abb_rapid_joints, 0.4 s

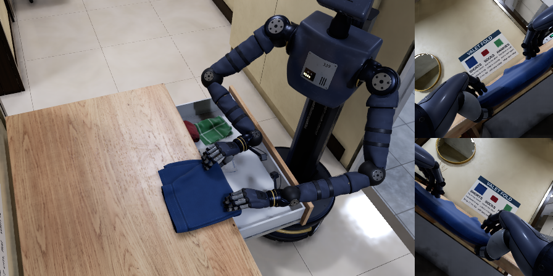R joints 49 30 -97 100 -39 -94 108, 574 -128 813, 76 -20 -62, 59 -16 79, 41, tips 15 19 125, 21 76 126, 4 73 126, -12 74 122, -27 78 109. L joints 34 27 -54 77 31 7 12, 656 31 813, 61 -50 -62, -47 39 -79, 37, tips 15 -19 125, 21 -72 125, 4 -72 125, -13 -69 121, -28 -91 109. Torso joints 651. Base. Camera 1366 419 2046, -54 -40 -74, -64 76 6
T_ROB_R: MoveAbsJ [49.2,29.5,-96.5,100.5,-39.1,-94.3,107.6], vmax, fine, tool0;
T_ROB_R: g_MoveTo 40.7;
T_ROB_R: Set_thumb [14.9,18.6,124.5];
T_ROB_R: Set_index [21.1,76.1,125.8];
T_ROB_R: Set_middle [4.2,72.5,125.5];
T_ROB_R: Set_ring [-12.4,73.6,121.7];
T_ROB_R: Set_little [-27.2,77.8,109.4];
T_ROB_L: MoveAbsJ [34.1,26.6,-54.2,77.5,30.8,6.8,11.6], vmax, fine, tool0;
T_ROB_L: g_MoveTo 37.4;
T_ROB_L: Set_thumb [15.2,-19.4,124.6];
T_ROB_L: Set_index [20.8,-71.7,125.5];
T_ROB_L: Set_middle [4.4,-71.8,125.4];
T_ROB_L: Set_ring [-12.6,-69.2,121.3];
T_ROB_L: Set_little [-28.0,-90.6,108.8];
Set_torso [650.9];
Set_base [0.0,0.0,0.0];

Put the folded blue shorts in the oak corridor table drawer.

T_ROB_R: MoveAbsJ [48.9,29.6,-96.5,101.3,-39.4,-95.0,107.1], vmax, fine, tool0;
T_ROB_R: g_MoveTo 24.8;
T_ROB_R: Set_thumb [15.0,25.8,124.5];
T_ROB_R: Set_index [21.1,65.1,125.8];
T_ROB_R: Set_middle [4.2,63.4,125.6];
T_ROB_R: Set_ring [-12.4,65.4,121.7];
T_ROB_R: Set_little [-27.3,71.3,109.4];
T_ROB_L: MoveAbsJ [33.5,27.2,-53.7,78.7,30.8,6.4,11.5], vmax, fine, tool0;
T_ROB_L: g_MoveTo 23.8;
T_ROB_L: Set_thumb [15.3,-26.1,124.6];
T_ROB_L: Set_index [20.8,-63.1,125.5];
T_ROB_L: Set_middle [4.4,-63.7,125.5];
T_ROB_L: Set_ring [-12.6,-62.7,121.3];
T_ROB_L: Set_little [-27.9,-90.3,108.9];
Set_base [0.2,0.0,0.0];
